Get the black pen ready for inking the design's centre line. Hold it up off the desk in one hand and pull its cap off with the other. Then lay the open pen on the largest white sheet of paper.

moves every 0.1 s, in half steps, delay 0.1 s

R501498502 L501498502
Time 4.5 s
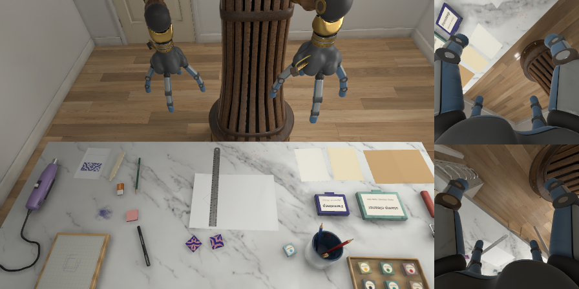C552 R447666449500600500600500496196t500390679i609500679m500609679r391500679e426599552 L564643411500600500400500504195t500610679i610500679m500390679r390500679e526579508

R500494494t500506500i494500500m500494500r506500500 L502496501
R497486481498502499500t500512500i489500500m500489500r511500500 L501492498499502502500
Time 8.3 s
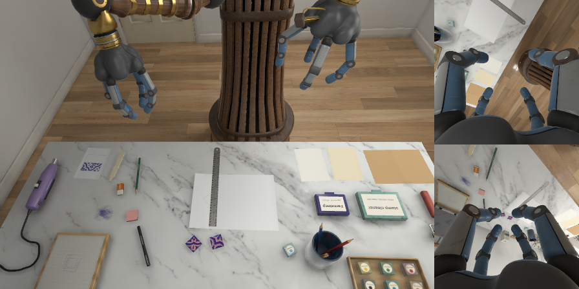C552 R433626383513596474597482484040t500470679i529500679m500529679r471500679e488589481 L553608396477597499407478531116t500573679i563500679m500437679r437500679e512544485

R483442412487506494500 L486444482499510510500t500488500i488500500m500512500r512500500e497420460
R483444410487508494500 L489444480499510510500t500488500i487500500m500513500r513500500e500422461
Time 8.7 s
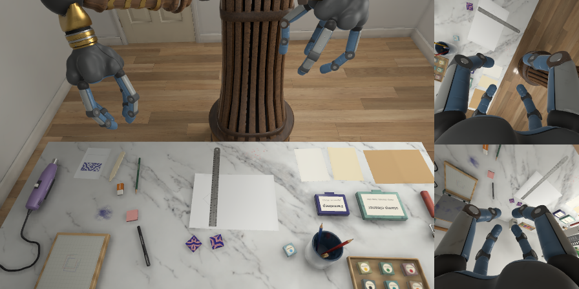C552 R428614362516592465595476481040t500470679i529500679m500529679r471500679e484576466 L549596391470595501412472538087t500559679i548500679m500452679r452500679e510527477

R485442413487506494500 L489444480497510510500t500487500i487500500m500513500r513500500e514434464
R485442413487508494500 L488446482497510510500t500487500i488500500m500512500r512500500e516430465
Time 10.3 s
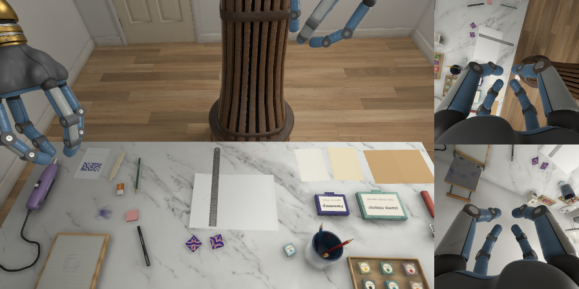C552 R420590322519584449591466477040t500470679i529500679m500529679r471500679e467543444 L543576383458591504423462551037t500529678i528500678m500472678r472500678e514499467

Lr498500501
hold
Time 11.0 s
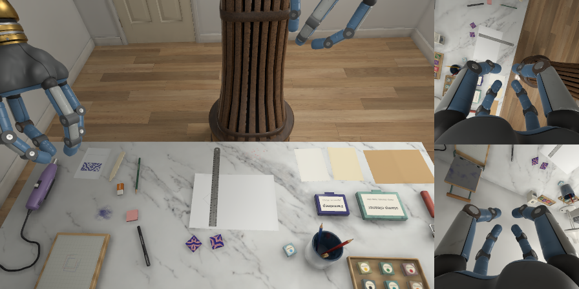C552 R420590322519584449591466477040t500470679i529500679m500529679r471500679e467544445 L543576383458591504423462551040t500530679i530500679m500470679r470500679e514500467

R503516505e486512496 L503518503e507524491
R503524503e486518496 L501524502e507530491
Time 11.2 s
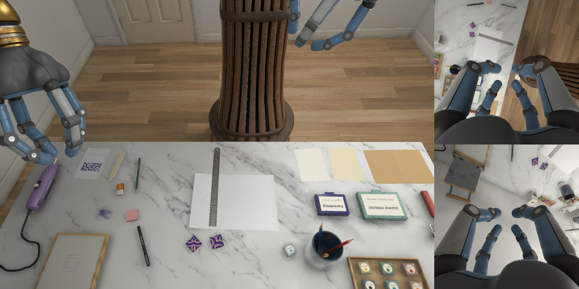C552 R420592322519584449591466477040t500470679i529500679m500529679r471500679e467545445 L543577383458591504423462551040t500530679i530500679m500470679r470500679e514501467

R503530503e486524496 L501532502e507536491
R503534503e488528497 L503536503e507542491
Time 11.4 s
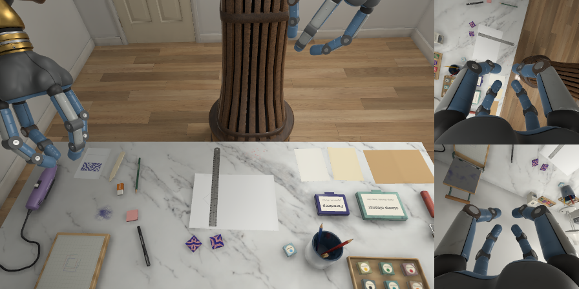C552 R420596322519584449591466477040t500470679i529500679m500529679r471500679e467550445 L543581383458591504423462551040t500530679i530500679m500470679r470500679e514505467

R501540504e488530497 L503542503e507546491
R503546505e486534498 L503548503e508550492
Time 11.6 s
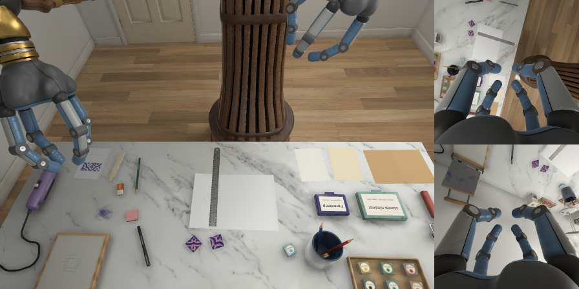C552 R420599322519584449591466477040t500470679i529500679m500529679r471500679e467552445 L543584383458591504423462551040t500530679i530500679m500470679r470500679e514508467

R503542503e486532498 L503544503e508548492
R503540503e486530498 L503540503e507544491
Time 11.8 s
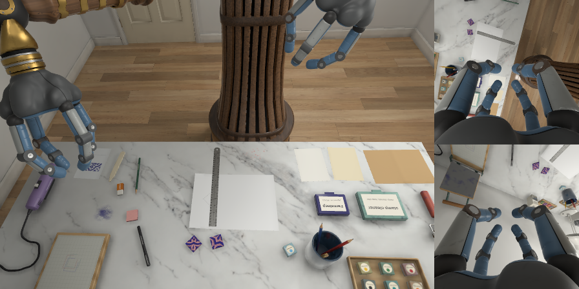C552 R420604322519584449591466477040t500470679i529500679m500529679r471500679e467556445 L543590383458591504423462551040t500530679i530500679m500470679r470500679e514513467

R503532505e488528497 L501534502e506540493
R503532505e488528497 L501534502e506540493
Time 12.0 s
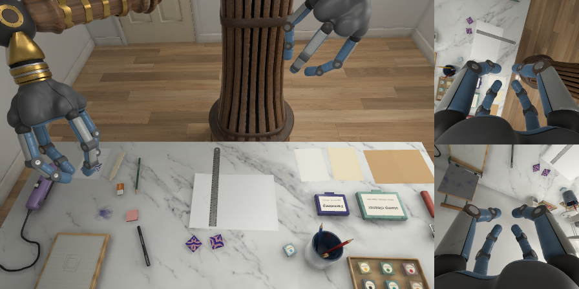C552 R420609322519584449591466477040t500470679i529500679m500529679r471500679e466561445 L543594383458591504423462551040t500530679i530500679m500470679r470500679e514517467

R503530503e488526497 L503532503e507538491
R503532503e486526496 L503532503e507538491
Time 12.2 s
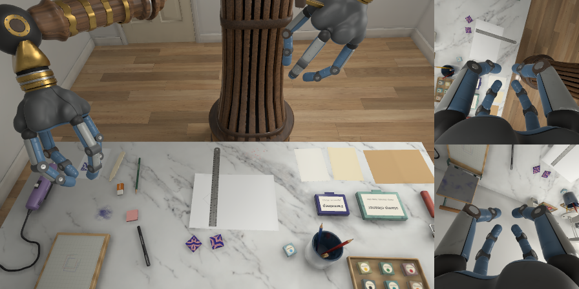C552 R420613322519584449591466477040t500470679i529500679m500529679r471500679e467565445 L543598383458591504423462551040t500530679i530500679m500470679r470500679e514521467

R501530502e488526497 L503532503e507538491
R501536504e488530497 L501538502e507542491
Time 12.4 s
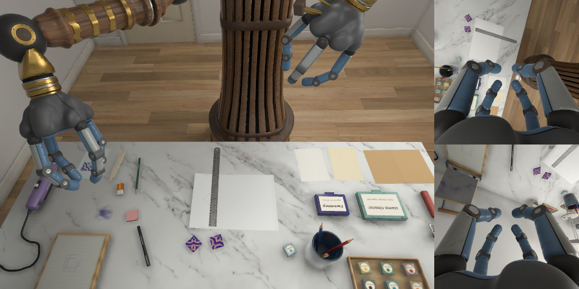C552 R420617322519584449591466477040t500470679i529500679m500529679r471500679e466569445 L543602383458591504423462551040t500530679i530500679m500470679r470500679e514525467

R503538505e488532497 L501540502e507546491
R503538503e488530497 L503538503e507544491
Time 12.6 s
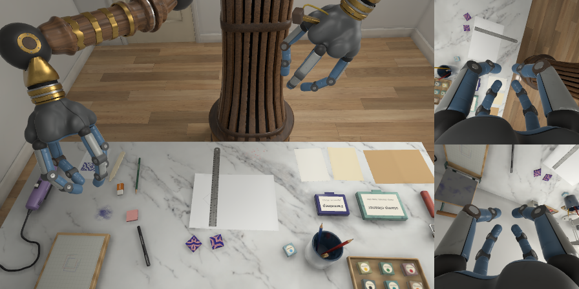C552 R420621322519584449591466477040t500470679i529500679m500529679r471500679e466573445 L543606383458591504423462551040t500530679i530500679m500470679r470500679e514529467

R503534503e488530497 L503536503e507542491
R503534503e488530497 L503536503e507542491
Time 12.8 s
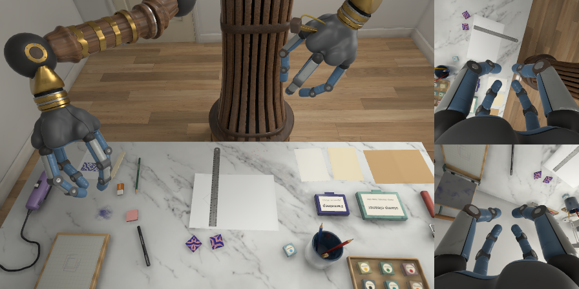C552 R420627322519584449591466477040t500470679i529500679m500529679r471500679e466580445 L543612383458591504423462551040t500530679i530500679m500470679r470500679e514536467

R503534505e488530497 L503536503e506544493
R503534503e488528497 L501536502e506542493
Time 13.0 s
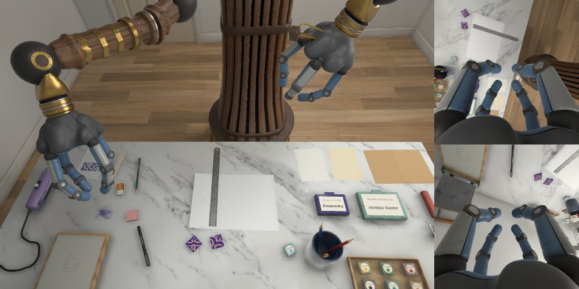C552 R420630322519584449591466477040t500470679i529500679m500529679r471500679e466582445 L543615383458591504423462551040t500530679i530500679m500470679r470500679e514538467

R503536503e488528497 L501538502e507542491
R501534502e488528497 L501534502e507540491
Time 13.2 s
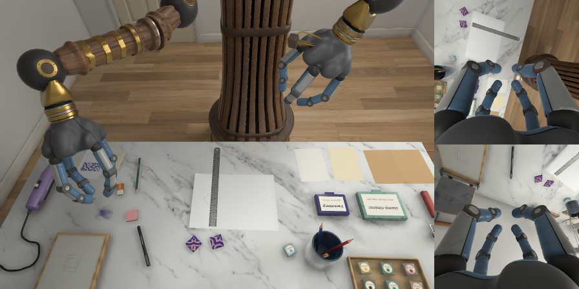C552 R420635322519584449591466477040t500470679i529500679m500529679r471500679e466588445 L543620383458591504423462551040t500530679i530500679m500470679r470500679e514544467

R501536504e488532497 L503538503e507542491
R503536505e488534497 L503538503e506544493
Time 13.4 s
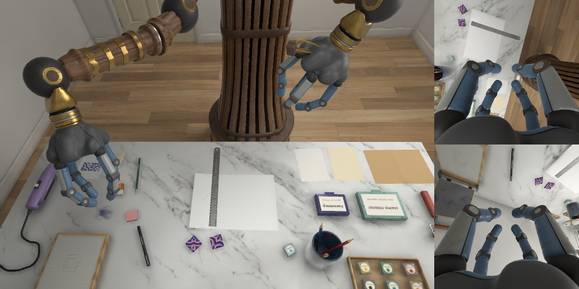C552 R420638322519584449591466477040t500470679i529500679m500529679r471500679e466590445 L543624383458591504423462551040t500530679i530500679m500470679r470500679e514546467

R503536503e488532497 L503538503e506544493
R503536503e488530497 L502536501e506542493
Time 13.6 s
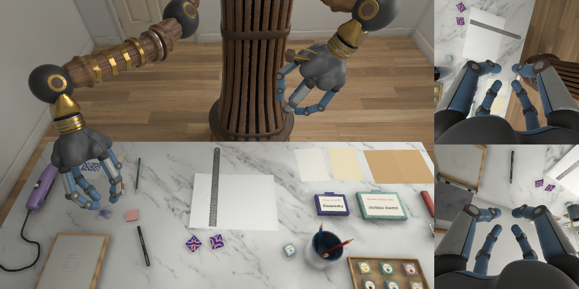C552 R420643322519584449591466477040t500470679i529500679m500529679r471500679e466595445 L543628383458591504423462551040t500530679i530500679m500470679r470500679e514551467

R503536503e488530499 L501538502e507542491
R501532502e488528497 L503534503e506540493
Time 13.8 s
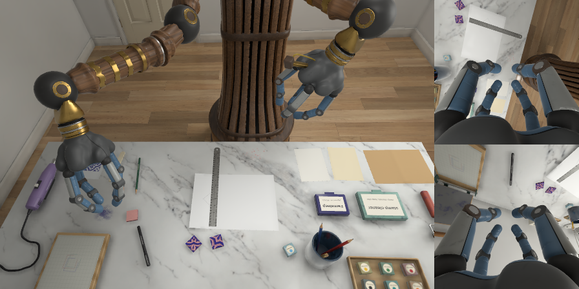C552 R420647322519584449591466477040t500470679i529500679m500529679r471500679e466599445 L543632383458591504423462551040t500530679i530500679m500470679r470500679e514555467

R501534504e488530497 L503536503e506542493
R503536505e490530497 L501536502e506542493
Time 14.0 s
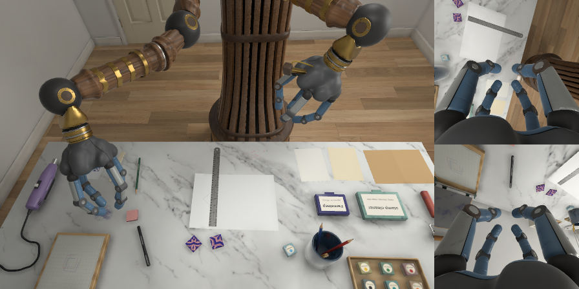C552 R420651322519584449591466477040t500470679i529500679m500529679r471500679e466603445 L543636383458591504423462551040t500530679i530500679m500470679r470500679e514559467

R503536503e488530497 L501536502e506540493
R503532503e488530497 L501536502e506540493
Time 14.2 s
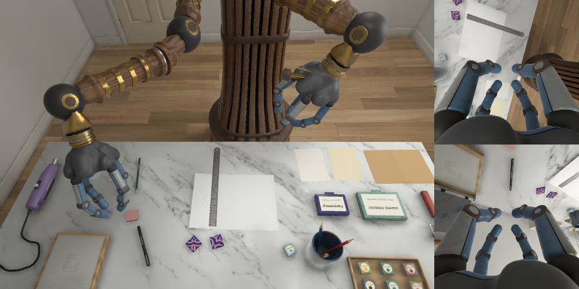C552 R420656322519584449591466477040t500470679i529500679m500529679r471500679e466607445 L543641383458591504423462551040t500530679i530500679m500470679r470500679e514564467

R501532502e488530497 L504534501e506542493
R501534502e488530497 L504536501e506544493
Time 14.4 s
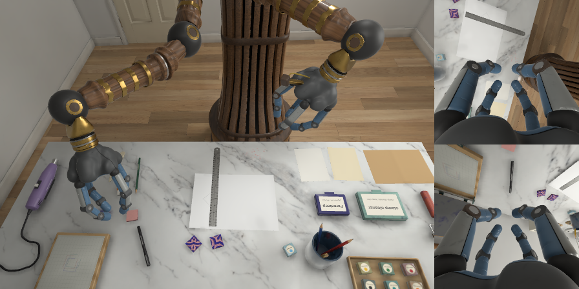C552 R420660322519584449591466477040t500470679i529500679m500529679r471500679e466611445 L543645383458591504423462551040t500530679i530500679m500470679r470500679e514568467

R503538503e490532497 L501538502e506544493
R503538503e490532497 L501538502e506542493
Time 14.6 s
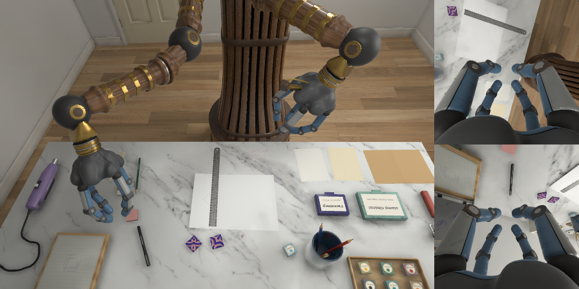C552 R420664322519584449591466477040t500470679i529500679m500529679r471500679e466615445 L543649383458591504423462551040t500530679i530500679m500470679r470500679e514572467

R503536503e490532497 L501538502e506542493
R501536504e488532497 L501538502e506542493
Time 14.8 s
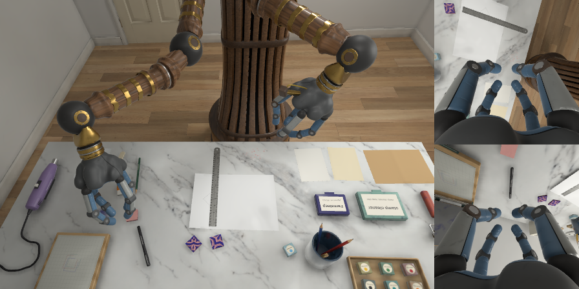C552 R420669322519584449591466477040t500470679i529500679m500529679r471500679e466622445 L543654383458591504423462551040t500530679i530500679m500470679r470500679e514578467

R501534502e490532497 L501536502e506542493
R501538502e488534497 L503540503e506546493
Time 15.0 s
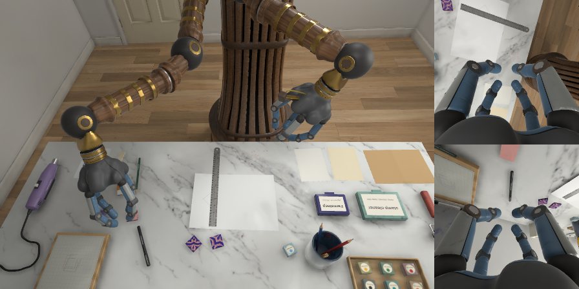C552 R420674322519584449591466477040t500470679i529500679m500529679r471500679e466626445 L543659383458591504423462551040t500530679i530500679m500470679r470500679e514583467

R503538503e490534499 L503540503e506546493
R503534503e490532499 L501536502e506542493
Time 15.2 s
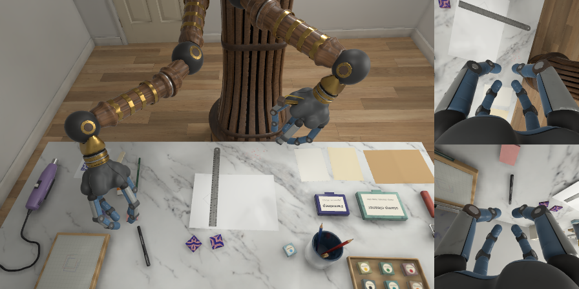C552 R420678322519584449591466477040t500470679i529500679m500529679r471500679e466631445 L543664383458591504423462551040t500530679i530500679m500470679r470500679e514588467

R503532503e490530497 L501534502e506540493
R501532504e490530497 L501534502e506540493
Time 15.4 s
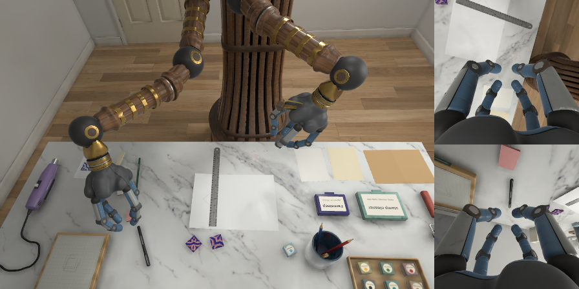C552 R420681322519584449591466477040t500470679i529500679m500529679r471500679e466633445 L543666383458591504423462551040t500530679i530500679m500470679r470500679e514589467

R501528502e491528495 L502530501e506538493
R501524502e491526495 L504524501e506534493
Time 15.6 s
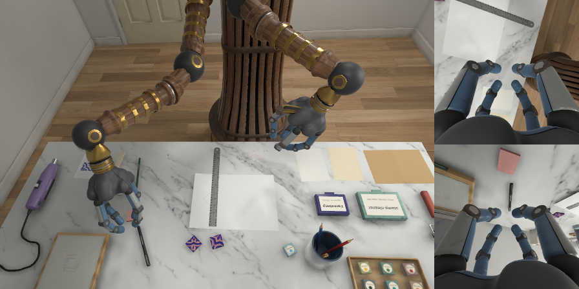C552 R420686322519584449591466477040t500470679i529500679m500529679r471500679e466639445 L543671383458591504423462551040t500530679i530500679m500470679r470500679e514595467

R503518503e490518497 L503518503e506526493
R503508503e490508497 L501512502e505518495
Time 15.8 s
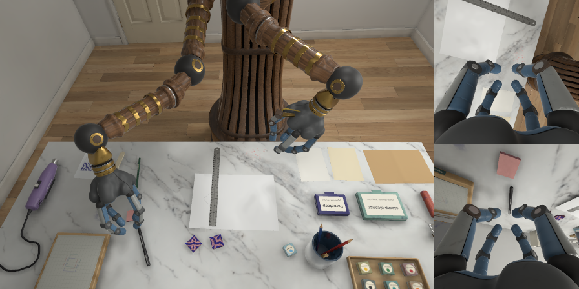C552 R420688322519584449591466477040t500470679i529500679m500529679r471500679e466641444 L543673383458591504423462551040t500530679i530500679m500470679r470500679e514597467

R501502502e490500497 L501506502
hold
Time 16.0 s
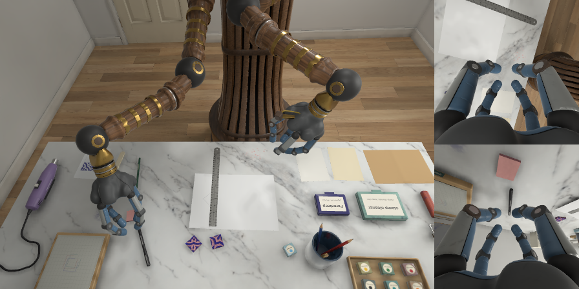C552 R420690322519584449591466477040t500470679i529500679m500529679r471500679e466643444 L543675383458591504423462551040t500530679i530500679m500470679r470500679e514599467

hold
R503500503t500501500
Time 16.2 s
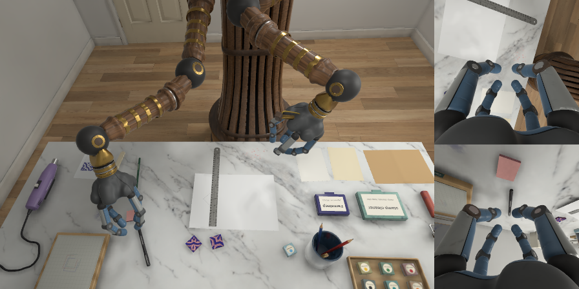C552 R420690322519584449591466477040t500470679i529500679m500529679r471500679e466643444 L543675383458591504423462551040t500530679i530500679m500470679r470500679e514599467

R506508502502500501500t500502499i498500499m500498499r502500499
R508520500504500499500t500507497i490500496m500490496r510500496
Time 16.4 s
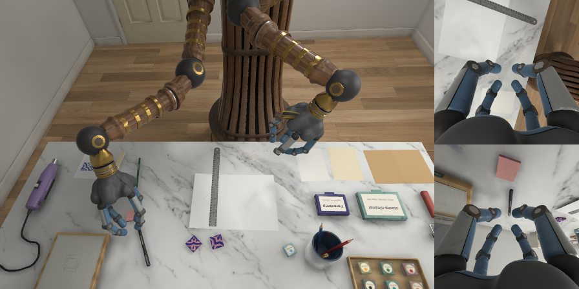C552 R420690322519584449591466477040t500470679i529500679m500529679r471500679e466643444 L543675383458591504423462551040t500530679i530500679m500470679r470500679e514599467

R511534497504502499500t500502499i498500499m500498499r502500499
R514544495506502502500t500506498i492500497m500492497r508500497
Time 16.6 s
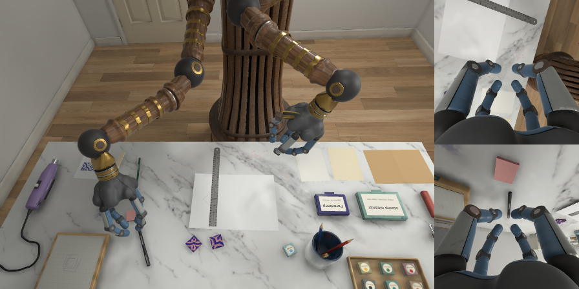C552 R421695322519585451591466475030t500475677i524500677m500524676r476500676e465642444 L543675383458591504423462551040t500530679i530500679m500470679r470500679e514599467

R516542496506500502500t500498502i503500502m500503502r497500502
R511530499t500501500i498500500m500498500r502500500
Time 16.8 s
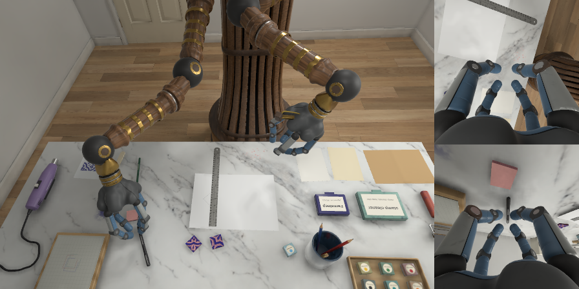C552 R423700321518586453591467475027t500476677i523500676m500523676r477500676e463642444 L543675383458591504423462551040t500530679i530500679m500470679r470500679e514599467

R506522500t500506497i491500496m500491496r509500496
R504516501t500499501i503500502m500503502r497500502
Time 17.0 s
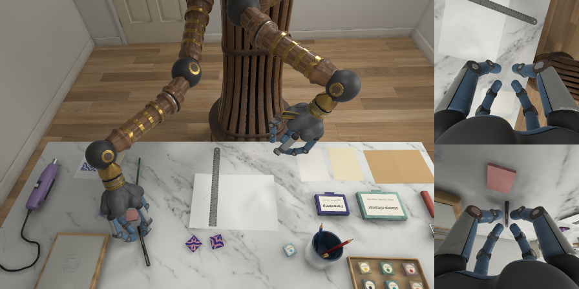C552 R423702321518587453591467475028t500475677i523500677m500523677r477500677e463642445 L543675383458591504423462551040t500530679i530500679m500470679r470500679e514599467

R502510501
R503506503t500495503
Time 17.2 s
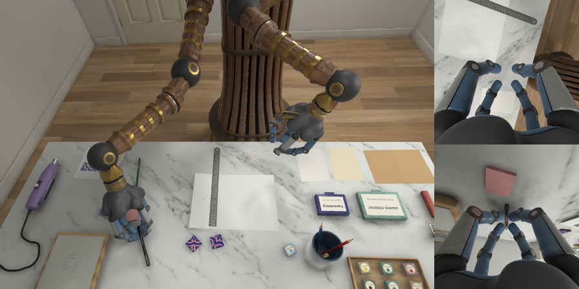C552 R423704320518586453591467475025t500477677i522500677m500522677r478500677e462642445 L543675383458591504423462551040t500530679i530500679m500470679r470500679e514599467

R503502503i503500501m500503501r497500501
hold
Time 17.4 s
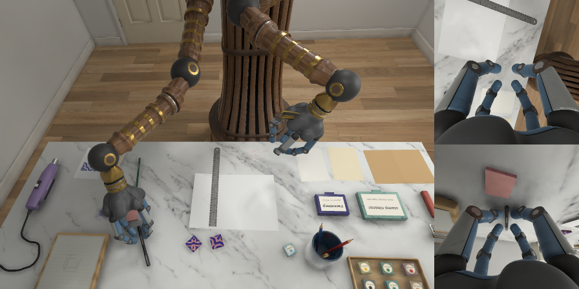C552 R423705320518586453591467475032t500474679i526500679m500526679r474500679e462643445 L543675383458591504423462551040t500530679i530500679m500470679r470500679e514599467

hold
R503502503t500499500
R503504503
hold
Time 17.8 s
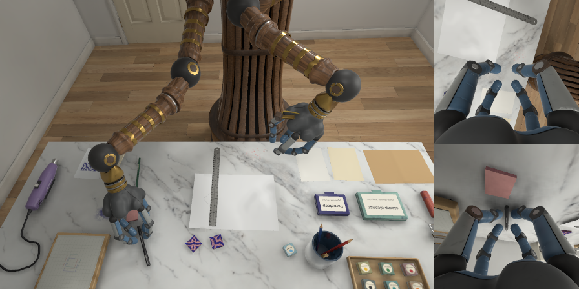C552 R423705320518586453591467475033t500474678i526500679m500527679r473500679e462643445 L543675383458591504423462551040t500530679i530500679m500470679r470500679e514599467

Rt500498501
Rt500497501i502499501
hold
Rt500497502
R503500503t500497502
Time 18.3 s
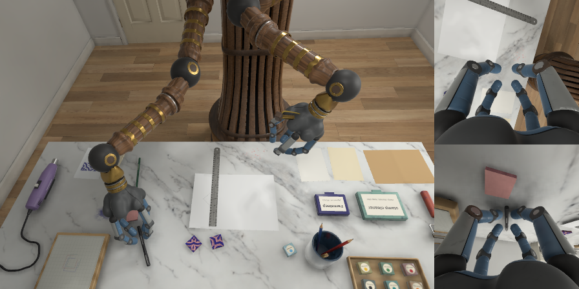C552 R423705320518586453591467475033t500475678i526500678m500527679r473500679e462643445 L543675383458591504423462551040t500530679i530500679m500470679r470500679e514599467

R503498503t500500502i499500501m500497500r503500500
R503498503t500506501i493500501m500492500r508500500
Rt500511500i488500500m500488500r512500500
